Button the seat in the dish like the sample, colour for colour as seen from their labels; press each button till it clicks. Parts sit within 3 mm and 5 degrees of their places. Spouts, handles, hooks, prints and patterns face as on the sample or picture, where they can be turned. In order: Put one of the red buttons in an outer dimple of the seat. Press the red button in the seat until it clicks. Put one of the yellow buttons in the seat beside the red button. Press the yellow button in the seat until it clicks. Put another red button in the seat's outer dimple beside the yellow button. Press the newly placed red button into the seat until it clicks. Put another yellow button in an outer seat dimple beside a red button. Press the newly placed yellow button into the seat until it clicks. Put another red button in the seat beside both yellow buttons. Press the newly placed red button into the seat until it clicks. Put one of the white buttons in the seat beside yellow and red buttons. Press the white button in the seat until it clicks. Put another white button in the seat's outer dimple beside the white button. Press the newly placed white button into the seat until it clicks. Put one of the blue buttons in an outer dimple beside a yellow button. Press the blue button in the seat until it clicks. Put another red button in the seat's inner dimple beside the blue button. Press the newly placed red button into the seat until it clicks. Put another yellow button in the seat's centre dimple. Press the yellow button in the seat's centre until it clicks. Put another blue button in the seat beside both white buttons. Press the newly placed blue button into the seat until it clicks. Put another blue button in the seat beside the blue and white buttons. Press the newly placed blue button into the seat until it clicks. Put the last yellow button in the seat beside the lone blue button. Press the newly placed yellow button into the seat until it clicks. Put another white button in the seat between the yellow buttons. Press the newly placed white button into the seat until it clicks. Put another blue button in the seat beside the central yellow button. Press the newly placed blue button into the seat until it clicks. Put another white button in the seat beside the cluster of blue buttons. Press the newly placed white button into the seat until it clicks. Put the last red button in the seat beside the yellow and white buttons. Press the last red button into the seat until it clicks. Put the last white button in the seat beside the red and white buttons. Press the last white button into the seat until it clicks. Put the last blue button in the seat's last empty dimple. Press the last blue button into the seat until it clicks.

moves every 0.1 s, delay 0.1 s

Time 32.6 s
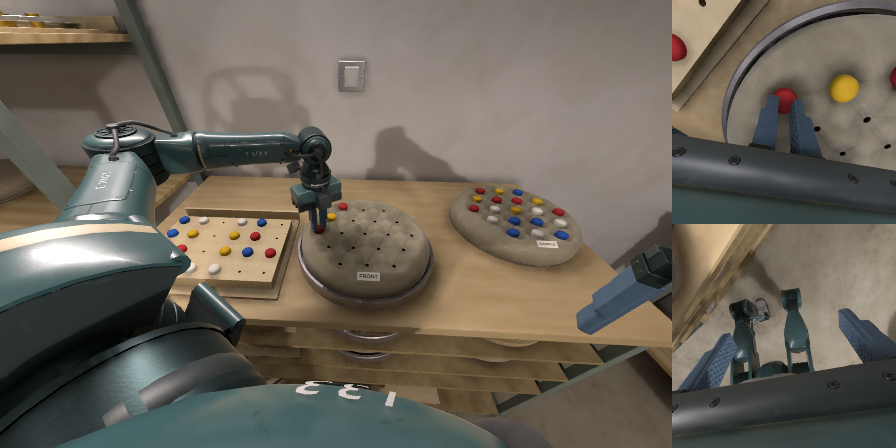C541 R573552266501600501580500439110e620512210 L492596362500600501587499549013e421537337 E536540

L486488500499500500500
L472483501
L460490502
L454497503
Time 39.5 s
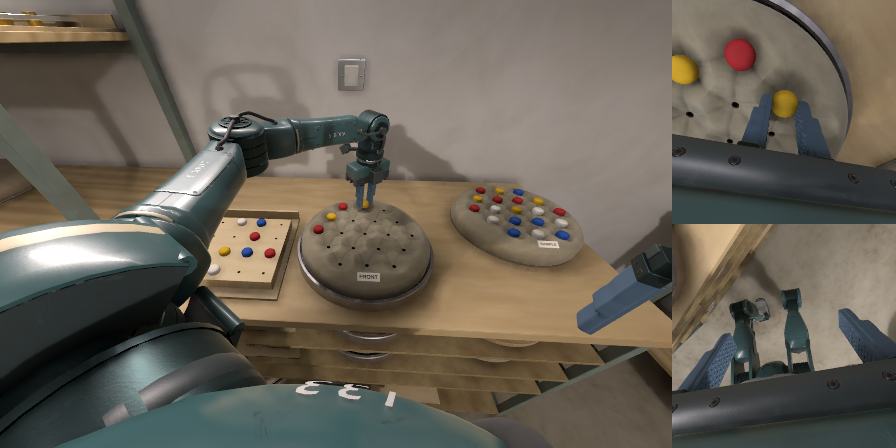C541 R573552265501600501580500439110e620511209 L524596385500600500587500549026e461537345 E536540

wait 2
L500500500
hold
L500500500500500500510
L500500500500500500505
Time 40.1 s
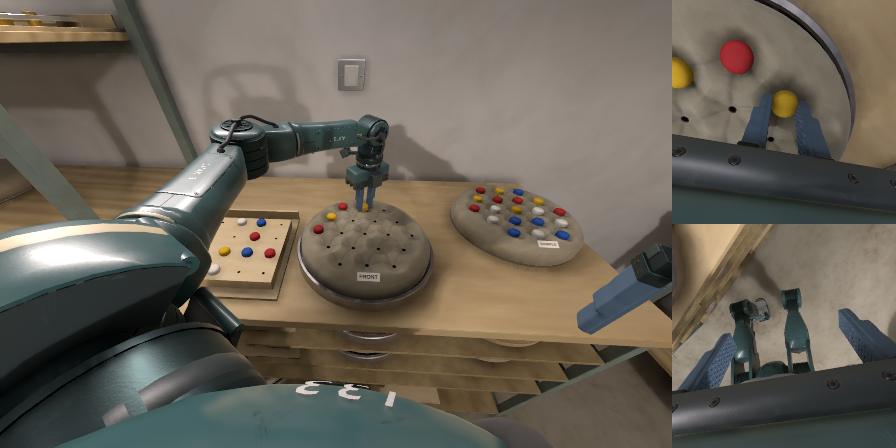C541 R573552265501600501580500439110e620511209 L524597385500600500587500549026e461538345 E536540

hold
hold
L500499500
L500496500
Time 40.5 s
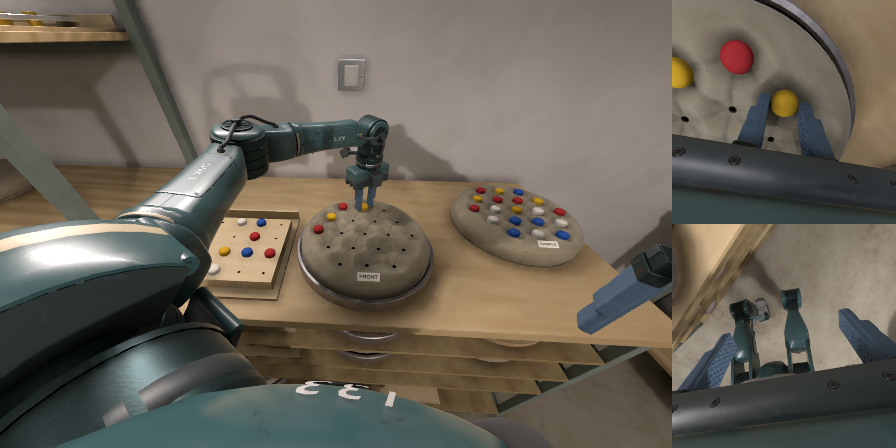C541 R573552265501600501580500439110e620511209 L524597385500600500587500549031e461538345 E536540

L500493500
hold
L500498500
hold
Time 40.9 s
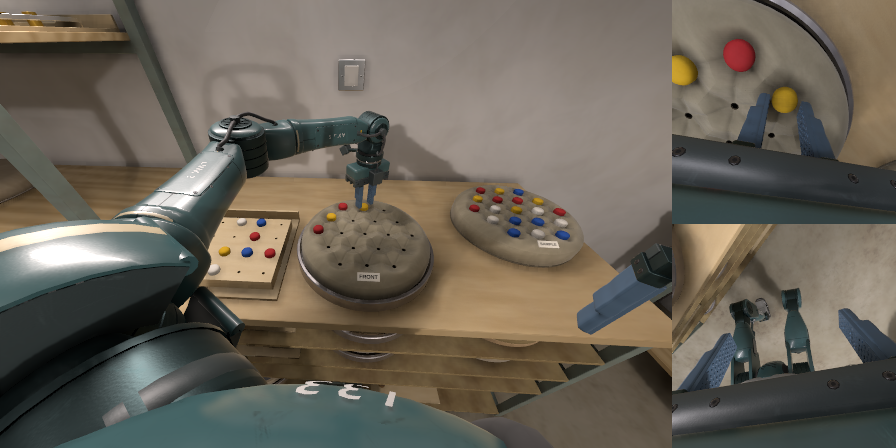C541 R573552265501600501580500439110e620511209 L524595385500600500587500549031e461537345 E536540

L500499500500500500483
hold
L500500500
hold
hold
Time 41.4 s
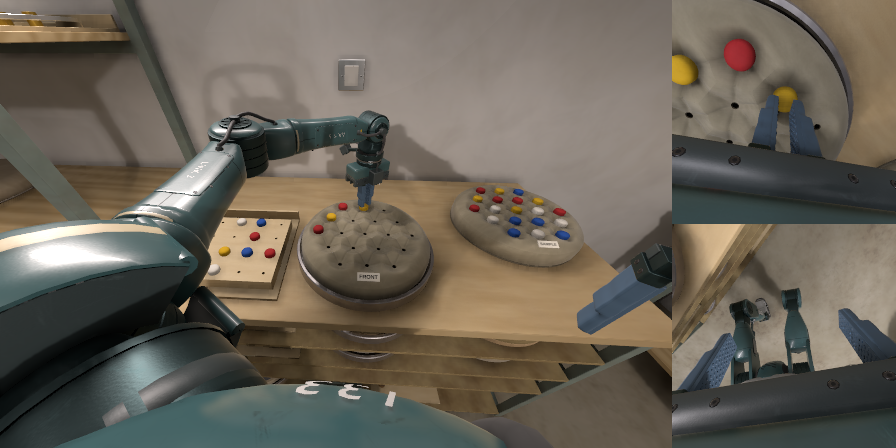C541 R573552265501600501580500439110e620511209 L524595385500600500587500549014e461537345 E536540

hold
L500504500
L500510500
L500516500
L500523500
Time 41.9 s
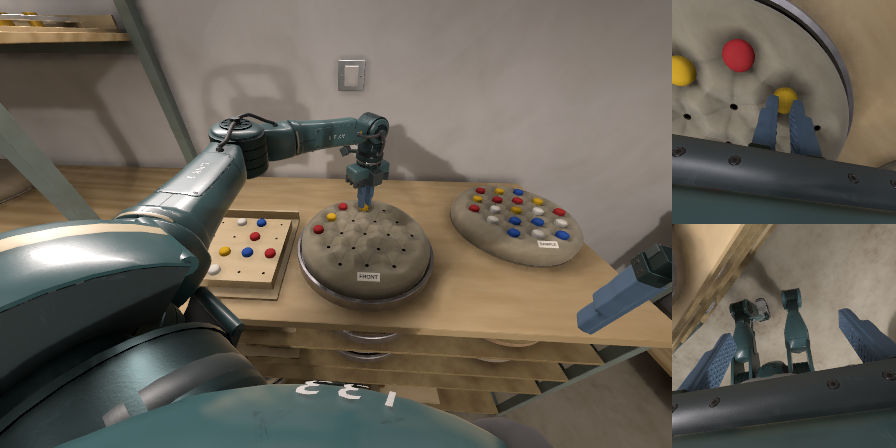C541 R573552266501600501580500439110e620512209 L525596386501600501587499549013e461538346 E536540

L500526500
hold
L499526500
hold
hold
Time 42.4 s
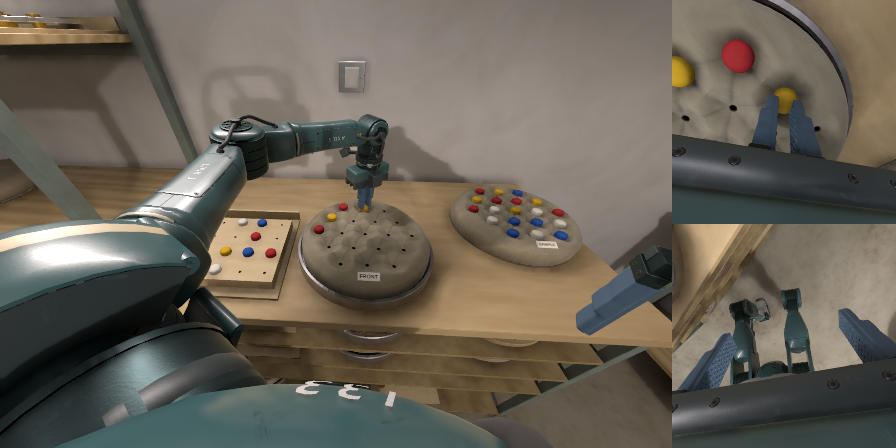C541 R574552266501600501580500439110e621512210 L525597387501600501587498549013e461538346 E536540

L500511500
L498497499498501501528
L488488492
L475483484500500500500
L463488477
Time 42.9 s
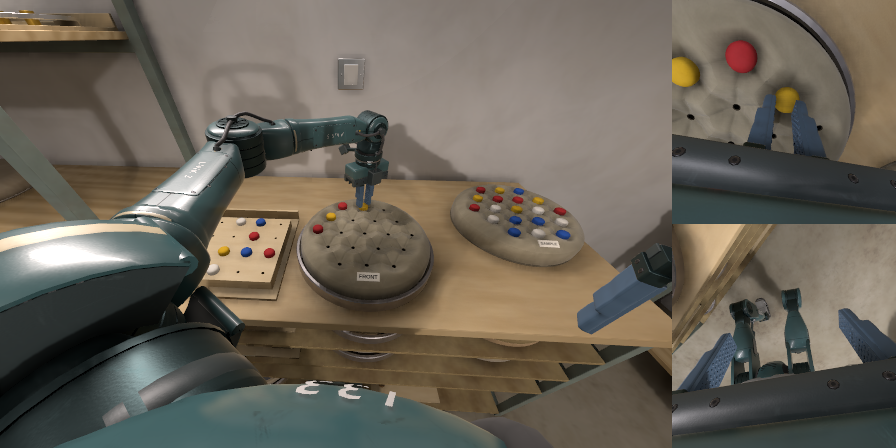C541 R573552265500600500580500439110e620511209 L521593383500600500587500549028e453536345 E536540

L458497475
L456501474
L455501473
L456500473
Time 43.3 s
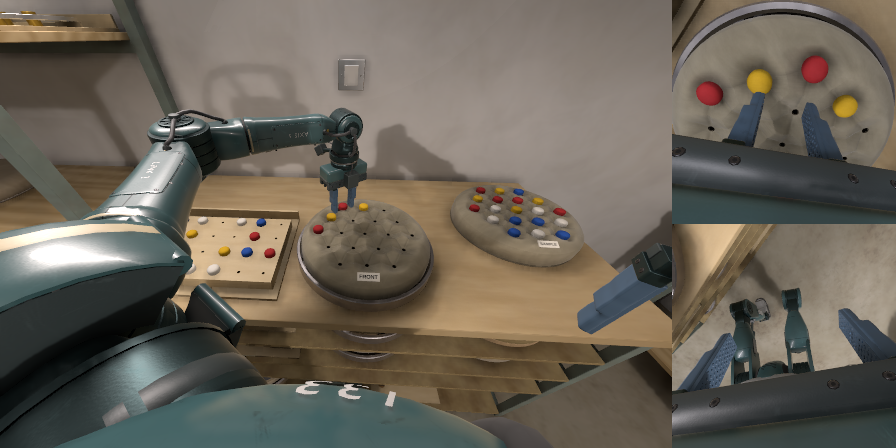C541 R573552265501600501580500439110e620511209 L503592373500600500587500549041e432536341 E536540

L455501473
L456501473
L455501473
L455502473
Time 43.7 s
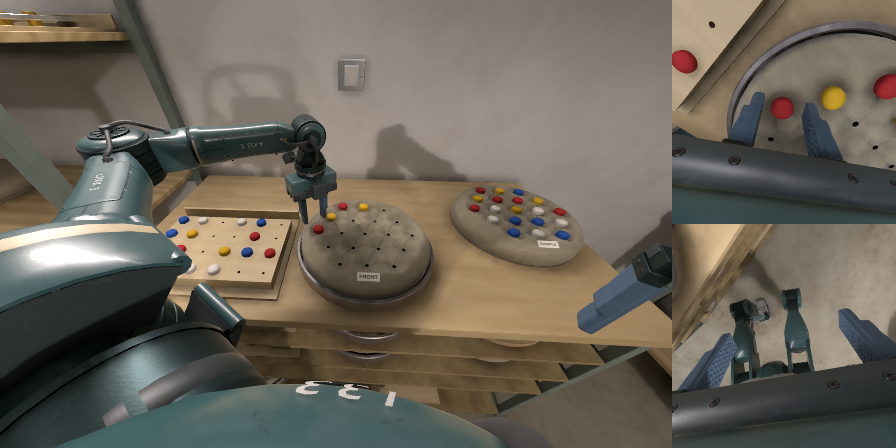C541 R573552265500600501580500439110e620511209 L484592362500600501587500549041e412538330 E536540

L455504473
L457510474
L461517476
L475523484
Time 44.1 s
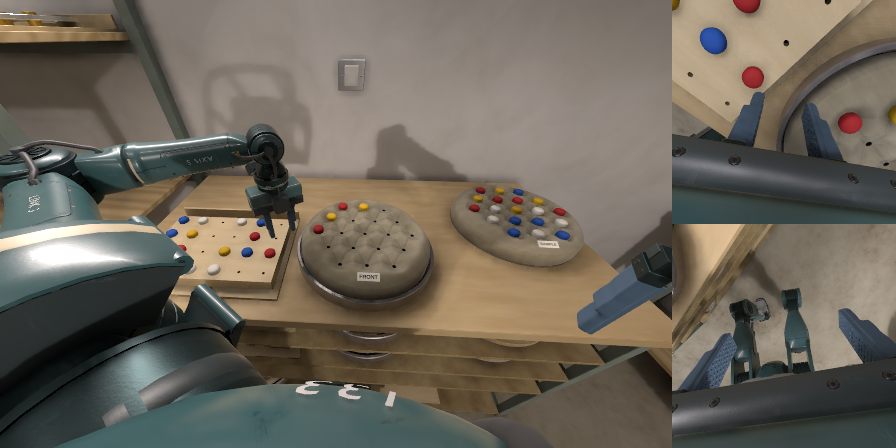C541 R573552265500600501580500439110e620511209 L465595351500600501587500549041e397541315 E536540

L488524493
L497515498
L499506500
hold
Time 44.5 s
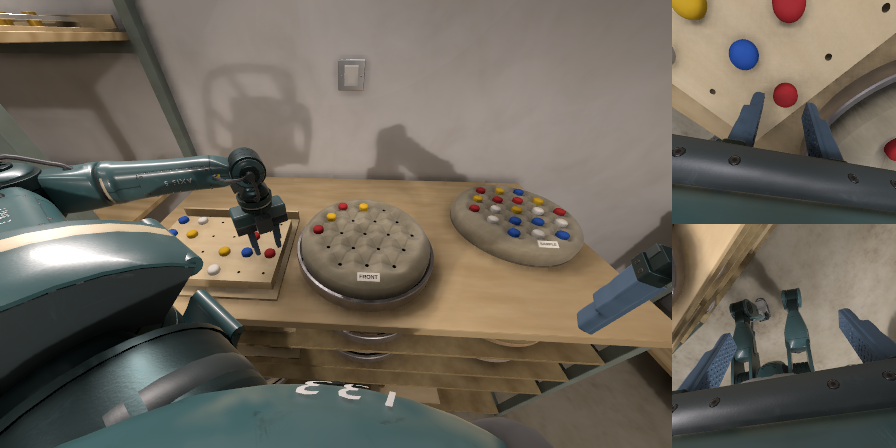C541 R573552265501600501580500439110e620511209 L460603348500600500587500549041e394541312 E536540

hold
L501507501500500500497
L501513501
L500512501
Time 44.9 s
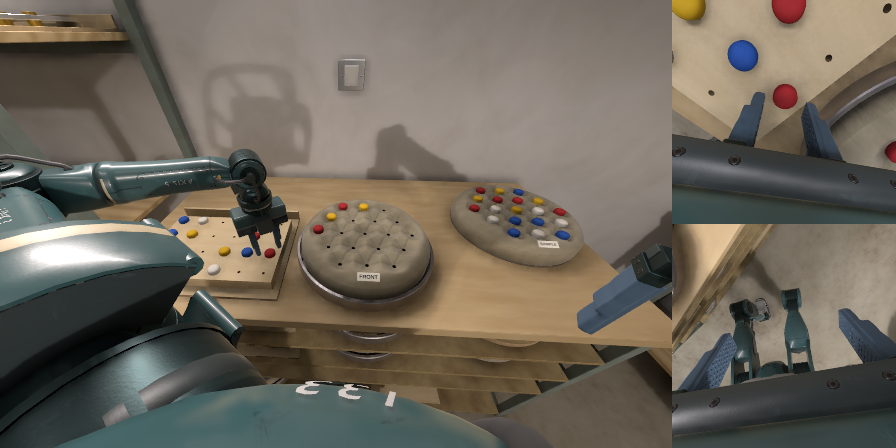C541 R573552265501600501580500439110e620511209 L460605348500600500587500549038e395541313 E536540

L500507501500500500461
L500502500
hold
L500499500
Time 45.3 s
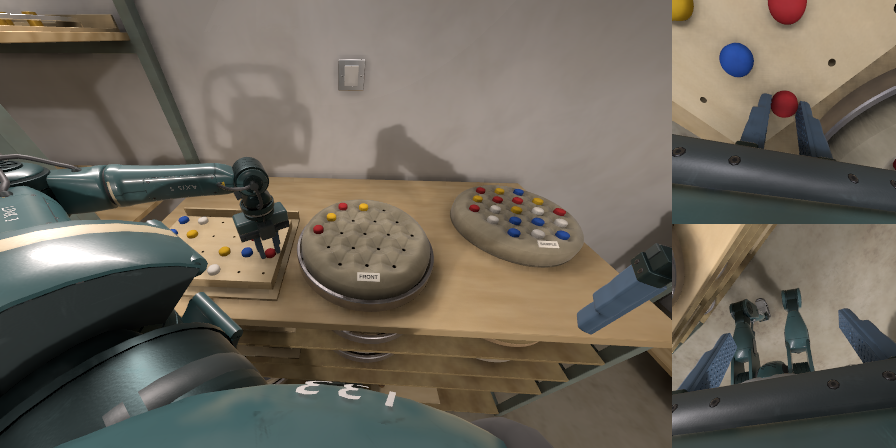C541 R573552265501600501580500439110e620511209 L461607349500600500587500549026e395541313 E536540

hold
hold
L500499500
L500493500
L500486500
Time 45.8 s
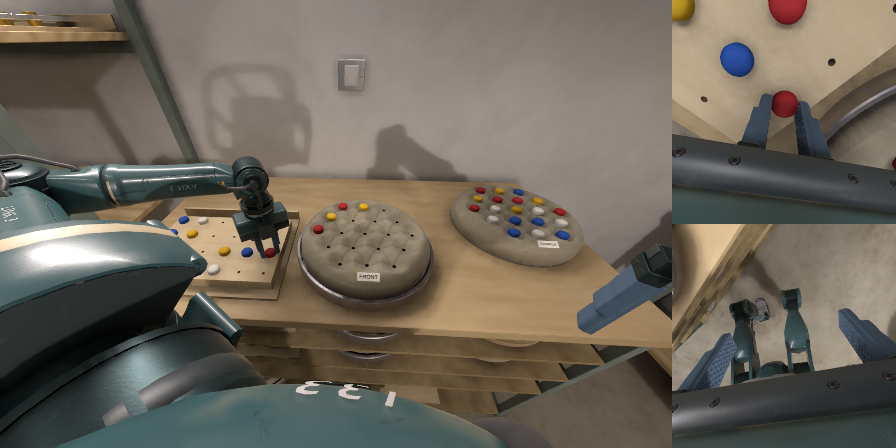C541 R573552265501600501580500439110e620511209 L460606349500600500587500549026e395541313 E536540

L500478500
L501471500
L506463502
L513460506
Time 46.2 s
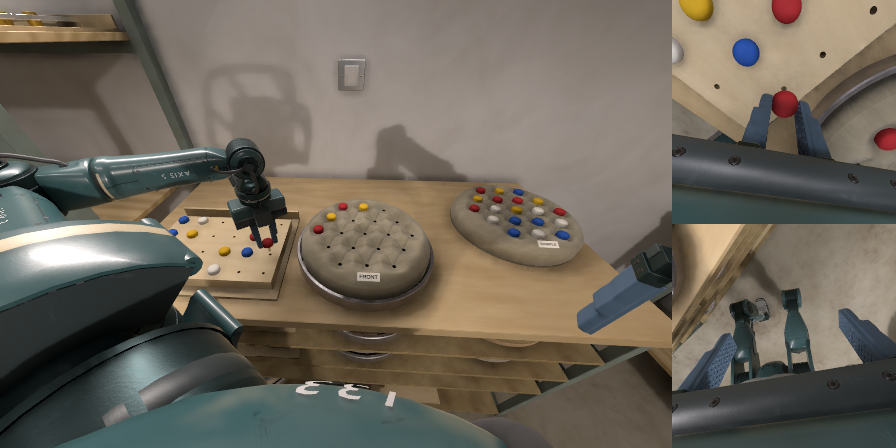C541 R573552265501600501580500439110e620511209 L461594349500600500587500549026e395541313 E536540

L525466512
L536477517
Re500500500 L543489520e535489535
L545496521
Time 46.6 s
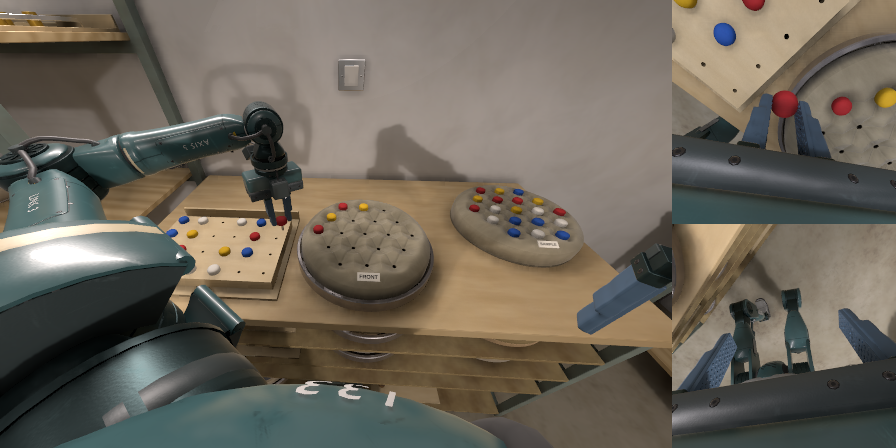C541 R573552265501600501580500439110e620511209 L475583355499600499587501549026e407538326 E536540

L545499522
L546501521
L546501521
L546501521
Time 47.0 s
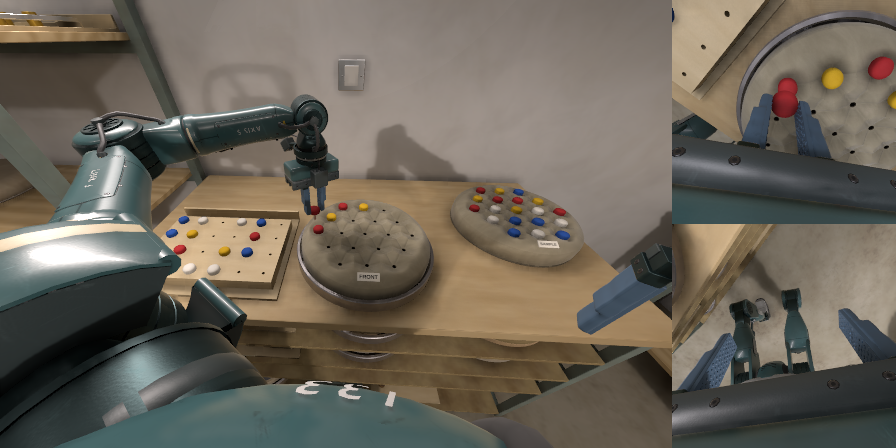C541 R573552265501600501580500439110e620511209 L495583364499600499587501549026e425534337 E536540

L545501521
L543501520e543493513
L534504517e536495509
L524506512e524501505
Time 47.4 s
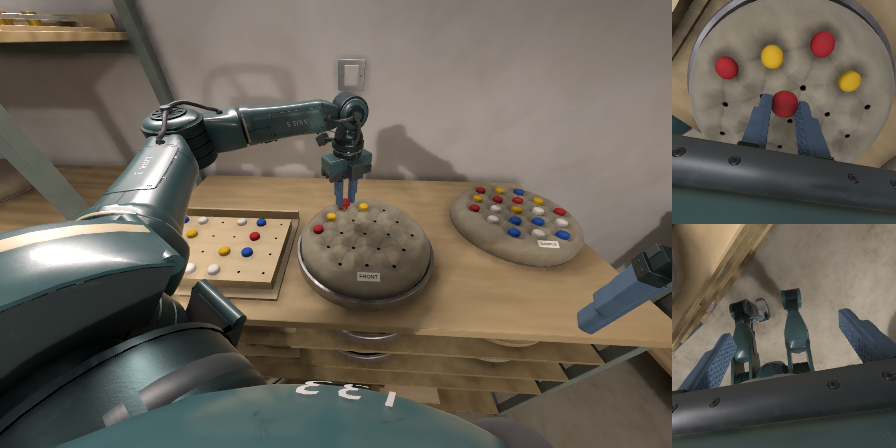C541 R573552265501600501580500439110e620511209 L511583371499600499587501549026e439532342 E536540

L512506506
hold
hold
hold
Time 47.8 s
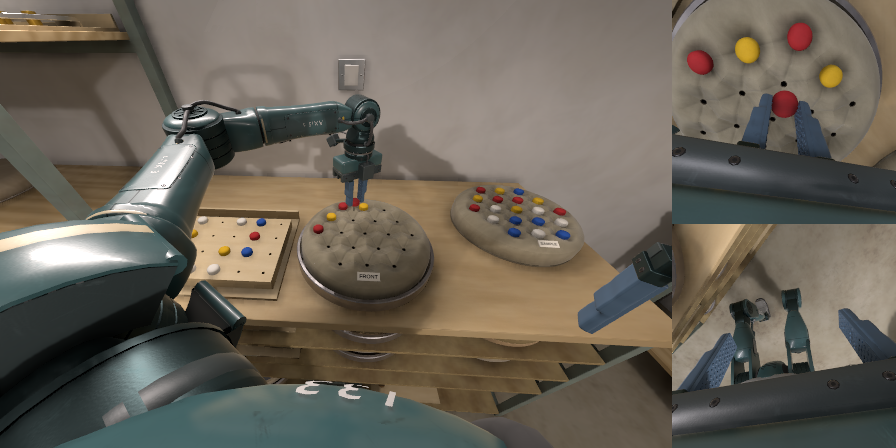C541 R573552265501600501580500439110e620511209 L516585373500600500587500549026e446533344 E536540

L500507499
L500515499
L499518499
L499517499
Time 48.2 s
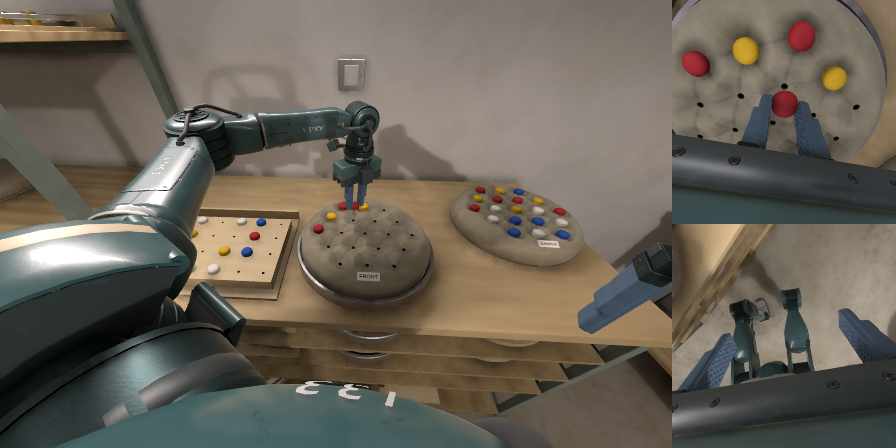C541 R573552265501600501580500439110e620511209 L515590373500600500587500549026e446535344 E536540

L500515500
L500514500
L500511500
L500509500
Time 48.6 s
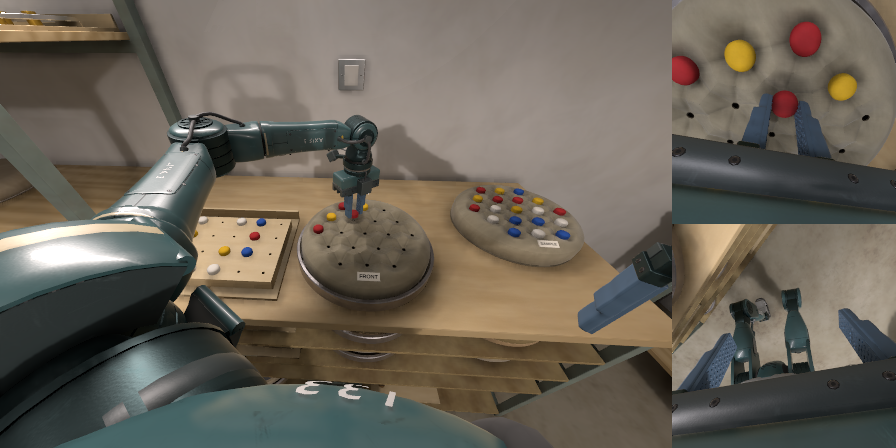C541 R573552265501600501580500439110e620511209 L515595373500600500587500549026e446537344 E536540

L500506500
hold
hold
hold
L500500500500500500510
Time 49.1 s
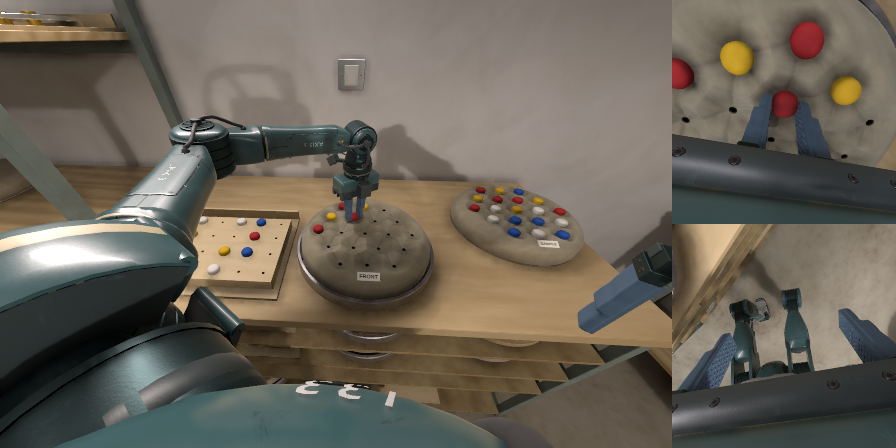C541 R573552265501600501580500439110e620511209 L515597373500600500587500549026e446538344 E536540

L500500500500500500505
hold
hold
L500498500
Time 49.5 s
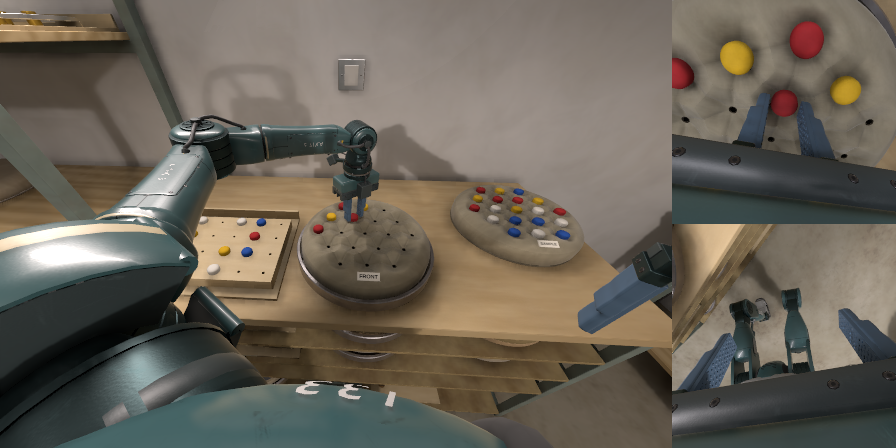C541 R573552265501600501580500439110e620511209 L516597373500600500587500549031e446538344 E536540

L500494500
L500493500
L500496500
hold
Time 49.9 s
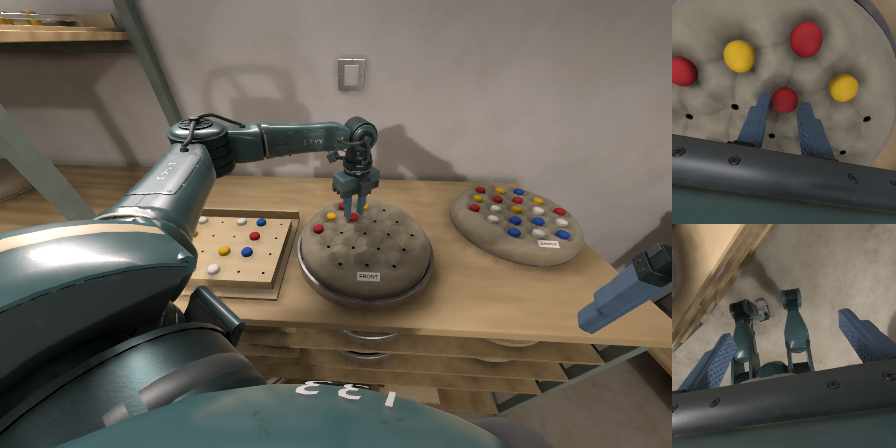C541 R573552265501600501580500439110e620511209 L515595373500600500587500549031e446537344 E536540

L500500500500500500483
hold
hold
hold
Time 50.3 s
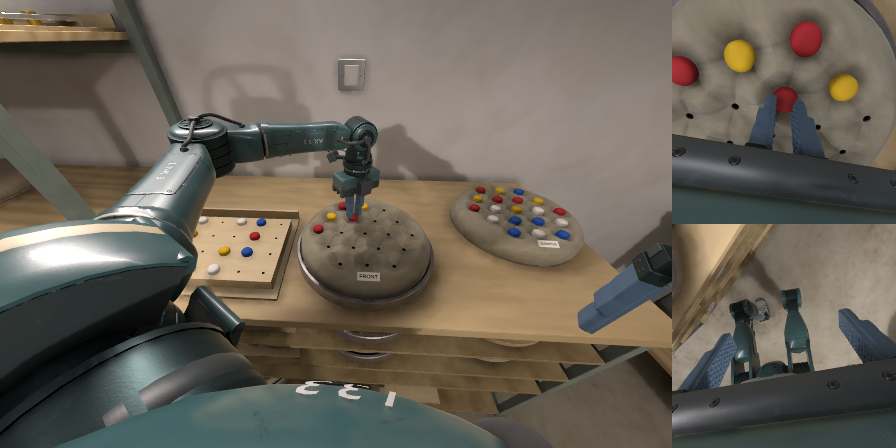C541 R573552265501600501580500439110e620511209 L515595373500600500587500549014e446537344 E536540

L500501500
L500506500
L500512500
L500517500
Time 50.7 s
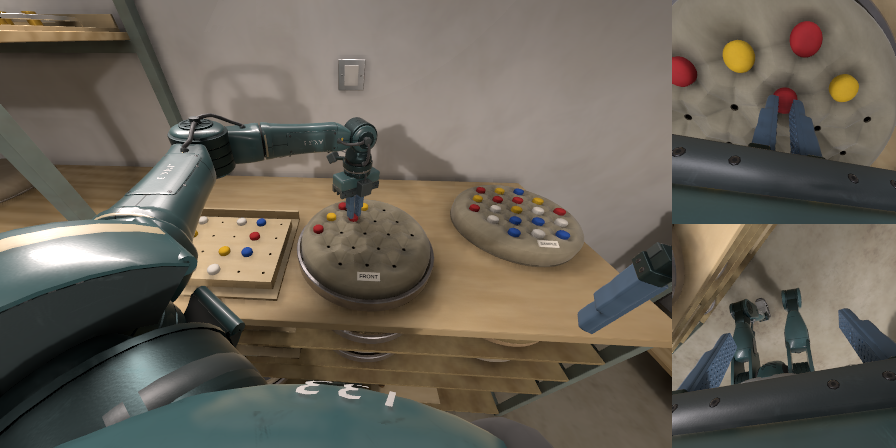C541 R573552266501600501580500439110e620511209 L516596373500600500587500549013e446537345 E536540

L500522500
L499523500
L499522500499500501500
hold
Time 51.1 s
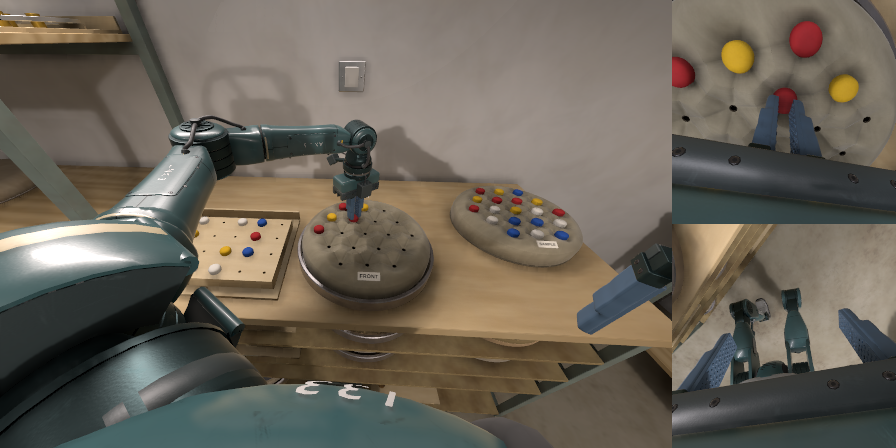C541 R574552266501600501580500439110e620512210 L516596374501600502587498549013e446538345 E536540

hold
L499508500
L497496500498500501529
L483488501
